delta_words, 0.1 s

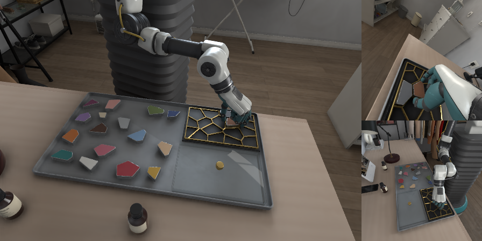R 206 512 533, -1 100 0, 92 1 -38, 31, tips 14 15 124, 15 78 126, 6 43 71, -10 40 62, -21 39 56. Base. Camera 544, 4 70 72, 100 -5 0

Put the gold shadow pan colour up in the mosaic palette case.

R right 0 open 1t501500500i500499500m500501503r500500503l500500503 B500500500
